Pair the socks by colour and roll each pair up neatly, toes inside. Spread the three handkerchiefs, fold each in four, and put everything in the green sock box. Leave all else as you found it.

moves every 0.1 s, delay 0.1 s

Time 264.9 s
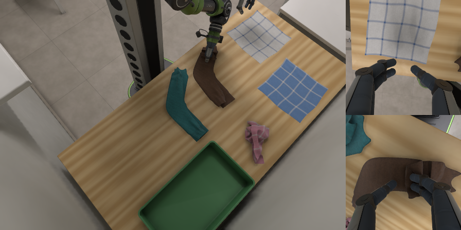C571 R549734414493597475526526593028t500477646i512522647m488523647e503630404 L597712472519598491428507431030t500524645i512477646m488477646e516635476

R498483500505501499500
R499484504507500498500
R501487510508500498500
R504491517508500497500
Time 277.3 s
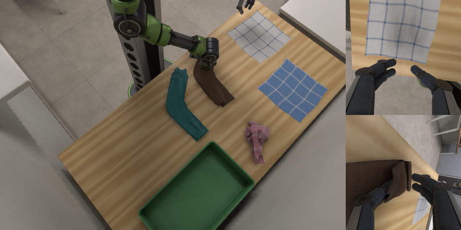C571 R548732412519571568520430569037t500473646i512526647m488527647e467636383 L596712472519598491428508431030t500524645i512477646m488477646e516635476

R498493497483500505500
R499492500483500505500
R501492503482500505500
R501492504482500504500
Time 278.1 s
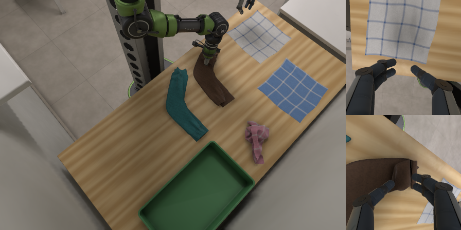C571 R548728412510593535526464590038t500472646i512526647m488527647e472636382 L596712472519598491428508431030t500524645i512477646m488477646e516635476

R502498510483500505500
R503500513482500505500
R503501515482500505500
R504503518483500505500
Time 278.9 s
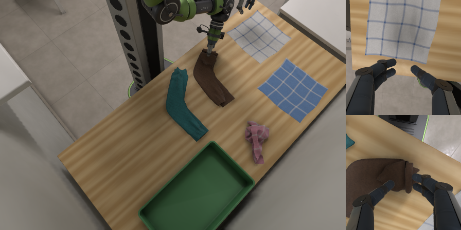C571 R551729421499600497528503596038t500472646i512526647m488527647e492634395 L597712472519598491428508431030t500524645i512477646m488477646e516635476

hold
hold
hold
hold
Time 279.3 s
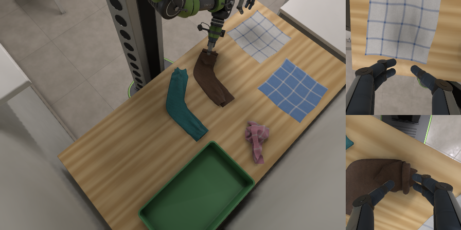C571 R551730423498600494528506596038t500472646i512526647m488527647e497632399 L597712472519598491428507431030t500524645i512477646m488477646e516635476

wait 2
R499502499
R499504499499499500500
R500507498
R500509498
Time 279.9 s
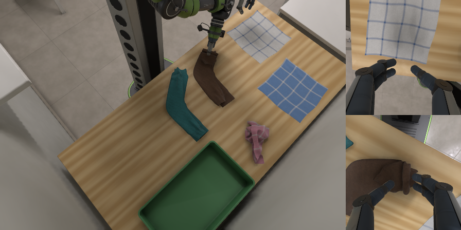C571 R551730423498600494528506596038t500472646i512526647m488527647e497632399 L597712472519598491428507431030t500524645i512477646m488477646e516635476

R500511498
R499512498
R499512499
R499512499499500500500
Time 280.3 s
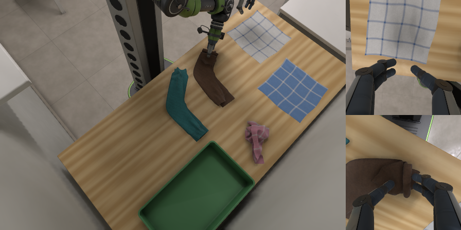C571 R552734422498600493527507596038t500472646i512526647m488527647e499631401 L597712472519598491428508431030t500524645i512477646m488477646e516635476

R499509500
R499507499
hold
hold
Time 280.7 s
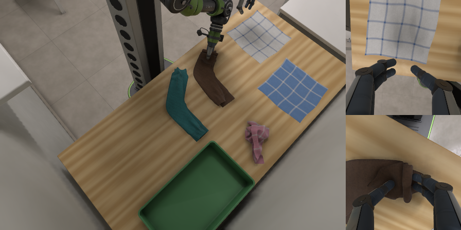C571 R551738422498600492527508596038t500472646i512526647m488527647e503630404 L597712472519598491428508431030t500524645i512477646m488477646e516635476

hold
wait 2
R498501500t500499500
R499502500
R499503500
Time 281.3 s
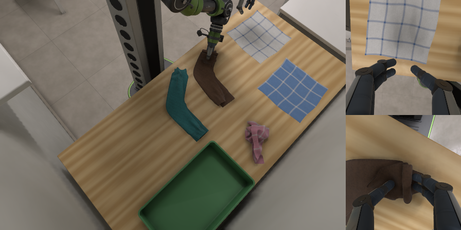C571 R551738422498600492527508596038t500472646i512526647m488527647e503629404 L596712472519598491428507431030t500524645i512477646m488477646e516635476

Ri500501500
R498502499
Ri500502500
hold
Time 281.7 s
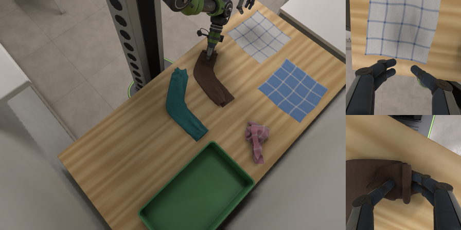C571 R552739422498600492527508596038t500472646i512526646m488527646e504629404 L596712473519598491428508431030t500524645i512477646m488477646e516635476

hold
Ri500503501
Rt500505500i500497501m500496501
hold
Rt500505500i500496500m500495500
Rt500505500i500495500m500495500
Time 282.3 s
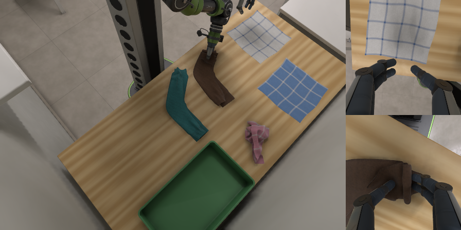C571 R552738422498600493527508596032t500475646i512524646m488524647e504629404 L596712473519598491428508431030t500524645i512477646m488477646e516635476

Rt500505500i500495500m500495500
Rt500505500m500495500
Rt500505500i500496500m500495500
Rt500506500i500496500m500495500
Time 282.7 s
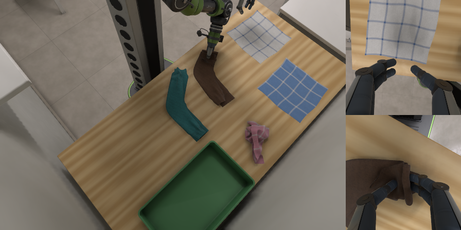C571 R552739422498600492527508596022t500480646i512519646m488518647e504629404 L596712472519598491428508431030t500524645i512477646m488477646e516635476

Rt500506500i500496500m500495500
Rt500506500i500496501m500495500
Rt500506500i500496501m500495500
Rt500501499i500495500m500495500
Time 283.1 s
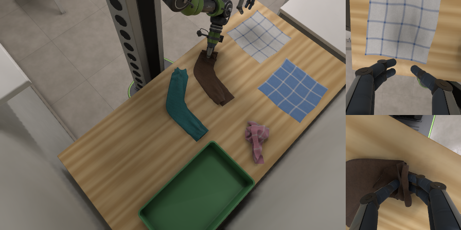C571 R551739422498600492527508596012t500485646i512514647m488513647e504629404 L596712472519598491428508431030t500524645i512477646m488477646e516635476

R499502500i500494500m500495500
Ri500494500m500494500
Ri500494500m500494500
Rt500499500i500494499m500494499
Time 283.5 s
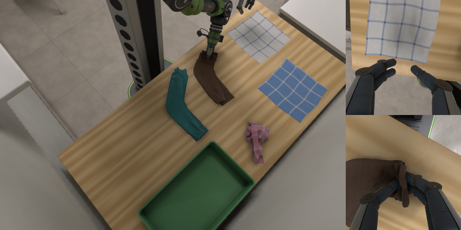C571 R552739422498600492527508596007t500485645i512509647m488509647e504629404 L596712472519598491428508431030t500524645i512477646m488477646e516635476

Ri500494499m500493499
Ri500494499
Ri500494500
R498502498t500504499i500497499m500496498
Rt500512495i500492495m500490495
Rt500505499i500494498m500495498
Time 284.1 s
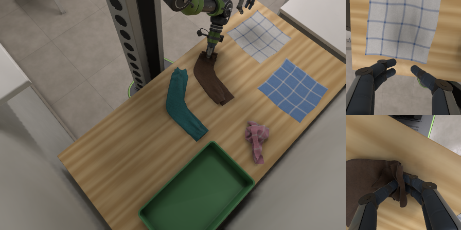C571 R552739422498600492527508596004t500483645i512504647m488503647e504629404 L596712473519598491428507431030t500524645i512477646m488477646e516635476

R499502499t500513495i500487495m500488495
R499502499t500522490i500481490m500481490
Rt500525488i500479489m500479489
Ri500480489
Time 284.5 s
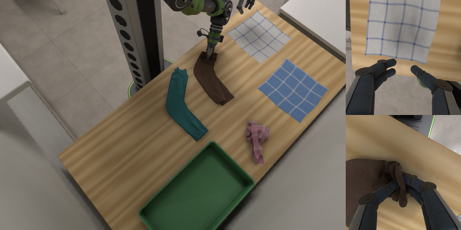C571 R552739422498600492527508596002t500483645i512502647m488503647e504629405 L596712473519598491428508431030t500524645i512477646m488477646e516635476

Rt500524488m500480489
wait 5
R498502499
hold
hold
hold
R498501499503500499500
R498500499506500498500
R498498498510500497500
R498496498513500497500
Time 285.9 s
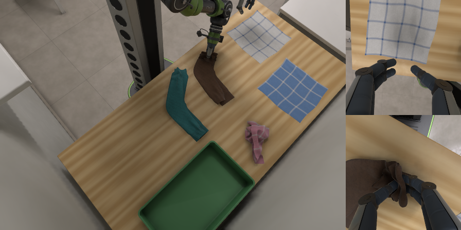C571 R552739422499600496527505596002t500483645i512502647m488503647e500631401 L597712473519598491428507431030t500524645i512477646m488477646e516635476

R498494497516500496500
R498492498517500495500
R498492498518500495500
R498492498518500495500
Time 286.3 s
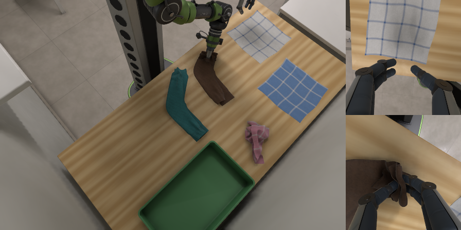C571 R551737422503599511527489596002t500483645i512502647m488503647e492634394 L597712472519598491428507431030t500524645i512477646m488477646e516635476

R498492497517500495500
R498492497517500495500
R498492497517500495500
R497493497518500495500
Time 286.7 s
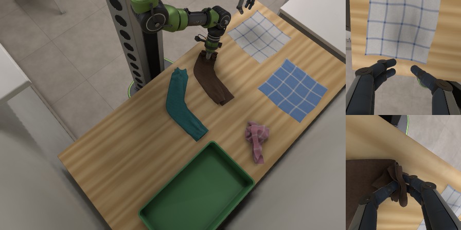C571 R551734421508595531526468591002t500484644i512502647m488503647e482636387 L596712472519598491428508431030t500524645i512477646m488477646e516635476

R497492496518500495500
R497492495518500495500
R498493494517500495500
R497494493517500495500
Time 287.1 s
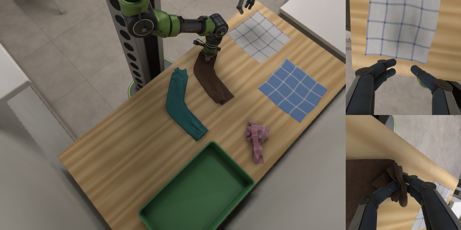C571 R551731420514584552523446581002t500484644i512503647m488503647e472636383 L596712472519598491428508431030t500524645i512477646m488477646e516635476

R497496493516501495500m500479488
R497498492516501495500
R496500491513500496500
R496500490510500497500
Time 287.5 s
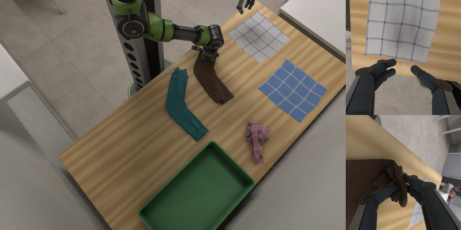C571 R550730418519572567520430569002t500484644i512503647m488504647e468636382 L596712472519598491428508431030t500524645i512477646m488477646e516635476

R496500489508500497500
R495501488507500498500
R494501486507500498500
R495500486506500498500
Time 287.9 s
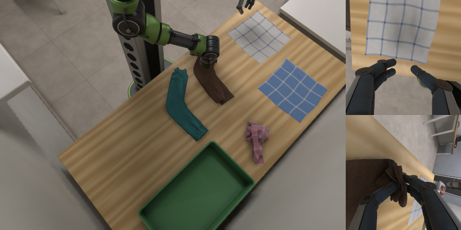C571 R549730415521565573517424562002t500485644i512503647m488504647e467636383 L596712472519598491428508431030t500524645i512477646m488477646e516635476

R495500488505500498500
R496500490504500499500
hold
hold
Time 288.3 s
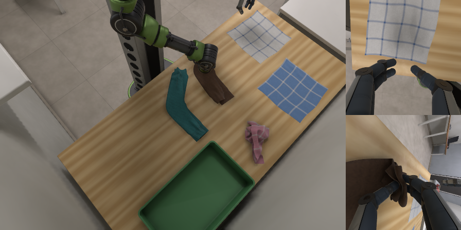C571 R548730411522559578516419557002t500485644i512503647m488504647e466636384 L596712472519598491428508431030t500524645i512477646m488477646e516635476

hold
hold
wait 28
R499500498499500500500
R499500497498500500500
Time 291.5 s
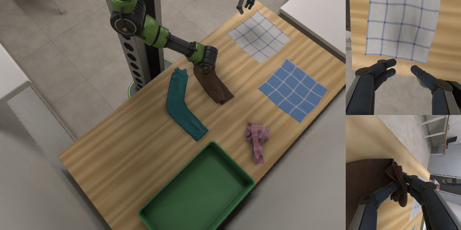C571 R547730410522559578516419557002t500485644i512503647m488504647e466636384 L596712472519598491428508431030t500524645i512477646m488477646e516635476

R499501494497500501500
R499501493496501501500
R499502492494501502500
R499503493493500502500
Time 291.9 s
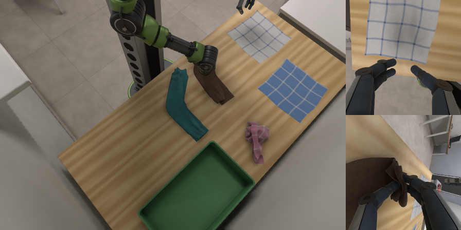C571 R547730408521562576517421559002t500485644i512503647m488504647e466636384 L596712472519598491428508431030t500524645i512477646m488477646e516635476

R499504493491500502500
R500504494489500502500
R500504495490500503500
R499503497492500502500
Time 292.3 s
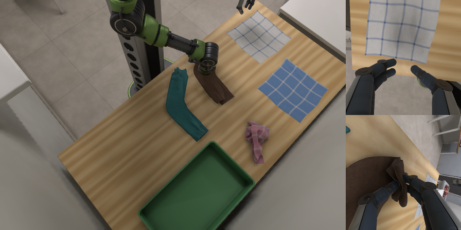C571 R547732406520570568519429568002t500485644i512503647m488504647e466636384 L596712472519598491428508431030t500524645i512477646m488477646e516635476

R499502498495500501500
hold
R499500500
hold
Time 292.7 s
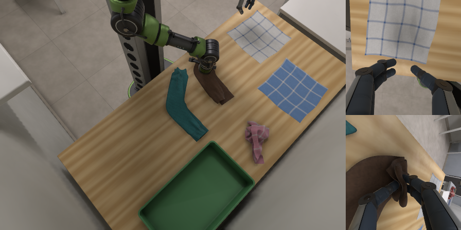C571 R547733405519574564520433572002t500485644i512503647m488504647e466636384 L596712472519598491428508431030t500524645i512477646m488477646e516635476

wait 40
R499500500497500501500t500519491i500484490m500483490
R499500499493500503500t500509497i500498496m500498496
R499500498488500504500t500497501i500513499m500513499
R499499498484500505500t500493502i500517500m500516500
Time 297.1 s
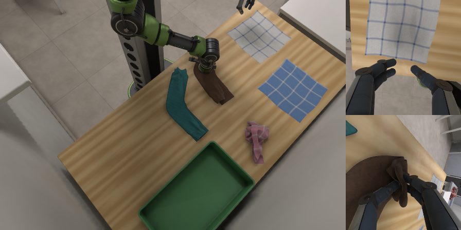C571 R547733405517578561521437575003t500485644i512505646m488506647e466636383 L596712472519598491428508431030t500524645i512477646m488477646e516635476

R499499498481500505500t500491502i500517500m500516500
R499499498479500506500t500494501i500510500m500509500
R499500499478500506500t500498500i500503500m500503500
R499499499478500506500
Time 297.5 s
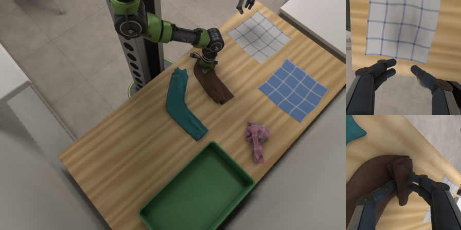C571 R547733403511590542525456586028t500477645i512522646m488522646e470636382 L596712472519598491428508431030t500524645i512477646m488477646e516635476

R499500500478500506500t500501500
R499499500478500506500
R500500500478500506500
R500500500478500506500
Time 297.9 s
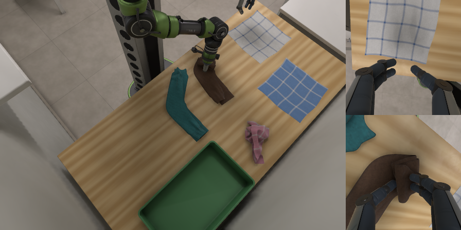C571 R546733403505598521527479594027t500478645i512522646m488521647e475636383 L596712472519598491428508431030t500524645i512477646m488477646e516635476

R500501500478499506500
R499502500480499506500
R499502500484500505500
R499501500488500504500
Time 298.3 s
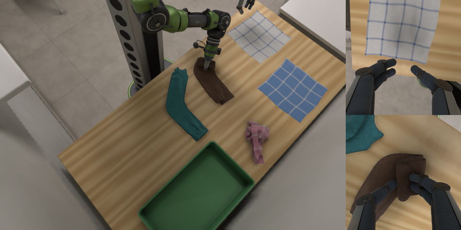C571 R546734402498600492527508596026t500478645i512521646m488521647e488635390 L596712472519598491428508431030t500524645i512477646m488477646e516635476

R499500500492500502500
hold
hold
hold
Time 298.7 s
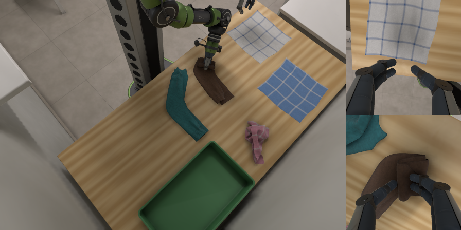C571 R546734402495599483526517595026t500478645i512522646m488521647e491634393 L597712472519598491428508431030t500524645i512477646m488477646e516635476

Ri500499500m500499500
hold
hold
Ri500499501
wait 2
R499497500
R499493501
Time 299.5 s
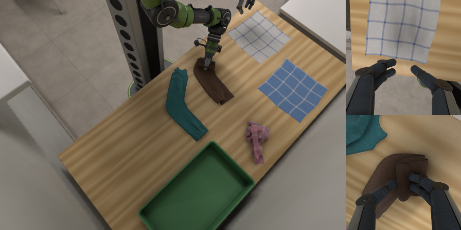C571 R546734402495598483526517595026t500478645i512520647m488521647e491634393 L596712472519598491428508431030t500524645i512477646m488477646e516635476

R500488504i500500499
R501484507
R501482511
R502483514i500501500
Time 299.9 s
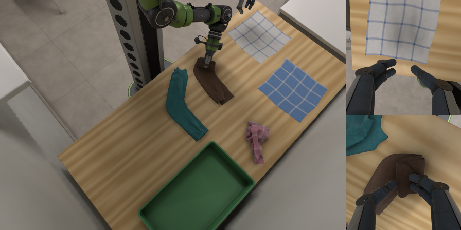C571 R547730403495598483526517595025t500478645i512520646m488521647e490635392 L596712472519598491428508431030t500524645i512477646m488477646e516635476

R503486518
R504488521
R504492521
R502495518
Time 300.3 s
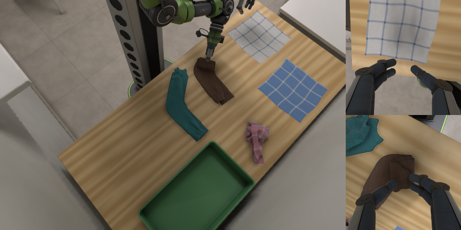C571 R548725409495598483526517595026t500478645i512521646m488521647e491634393 L596712472519598491428508431030t500524645i512477646m488477646e516635476

R501497512
hold
R499499501
hold
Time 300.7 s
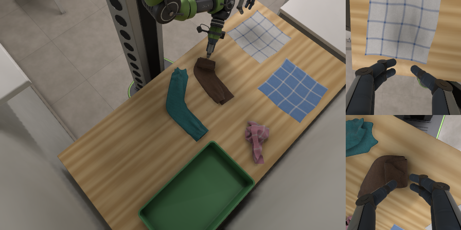C571 R549724413495598483526517595026t500478645i512521646m488521647e493634396 L596712472519598491428508431030t500524645i512477646m488477646e516635476

hold
R493500500t500498500i500502500m500502500
R486499500501500499500
R476499499m500502500
R469499498502500499500
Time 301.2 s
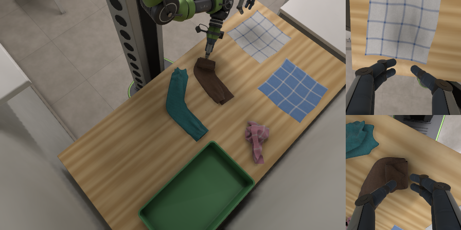C571 R545724413495599484527517595029t500476645i512522646m488522647e489634394 L597713472519598491428507431030t500524645i512477646m488477646e516635476

R464499496503499499500
R462499494
R463499492503499500500
R465499490502499500500
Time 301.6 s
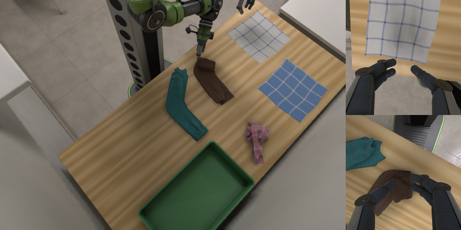C571 R535724412497599486526514596029t500476645i512523646m488523647e481636388 L596712472519598491428508431030t500524645i512477646m488477646e516635476

R469499487502499499500
R471500485502499499500
R474501482503499499500
R477502479503498500500
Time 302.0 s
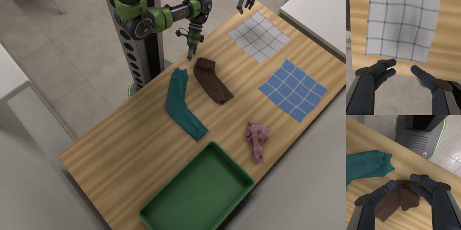C571 R524724408498599489525511596030t500476645i512523646m488523647e472636380 L596712472519598491428508431030t500524645i512477646m488477646e516635476

R479505476502498500500
R480508475502498500500
R481511475
R482512476502498499500
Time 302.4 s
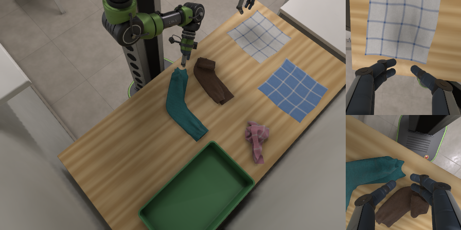C571 R516726399498600492523508597030t500476645i512523646m488523647e461634372 L596712472519598491428508431030t500524645i512477646m488477646e516635476

R485511480
R488509484
R493505490
hold
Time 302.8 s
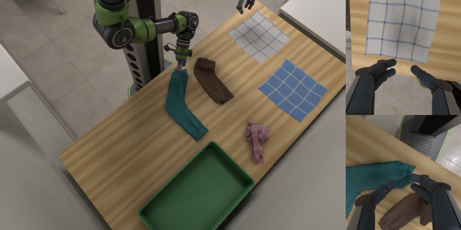C571 R512729394499600493521507597030t500476645i512523646m488523647e457633370 L596712472519598491428508431030t500524645i512477646m488477646e516635476

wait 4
R500500500
hold
hold
R500502501
R500504501500499500500
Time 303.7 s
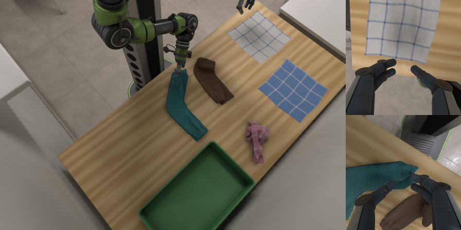C571 R512730393499600493521507597030t500476645i512523646m488523647e456633369 L596712472519598491428508431030t500524645i512477646m488477646e516635476

R499508500
R499510500
R498512499
R499512500
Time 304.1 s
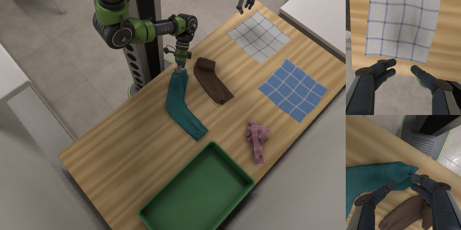C571 R512732393499600493520507598030t500476645i512523646m488523647e457633370 L596712472519598491428508431030t500524645i512477646m488477646e516635476

R499513500
R500512500
R499510499
R499507500
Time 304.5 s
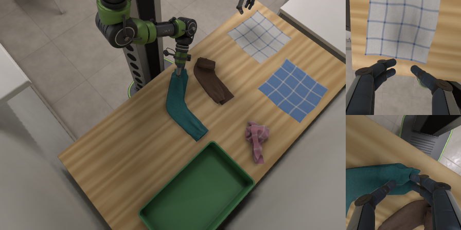C571 R512737393499600493520507598030t500476645i512523646m488523647e459634372 L596712472519598491428508431030t500524645i512477646m488477646e516635476

R499504500
hold
hold
hold
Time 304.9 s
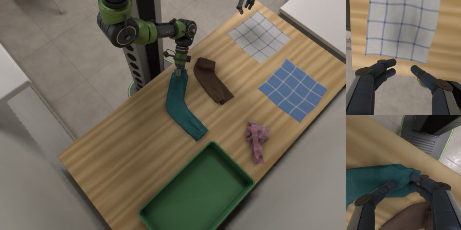C571 R512738393499600493521507598029t500476645i512522646m488523647e460634372 L596712472519598491428508431030t500524645i512477646m488477646e516635476

R499501500
R499502500i500501501
hold
R499502499
R499502499499499501500i500502501
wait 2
Ri500502501
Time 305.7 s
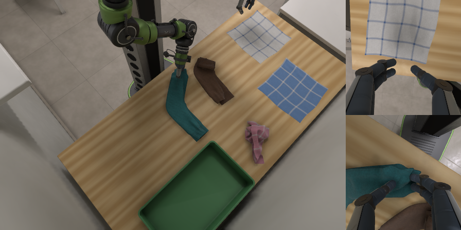C571 R512738393498600493520507598029t500476645i512522646m488523647e460634372 L596712472519598491428508431030t500524645i512477646m488477646e516635476

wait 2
Rt500505500i500496501m500495500
R499503499
Rt500505500i500496500m500495500
Rt500505500i500495500m500495500
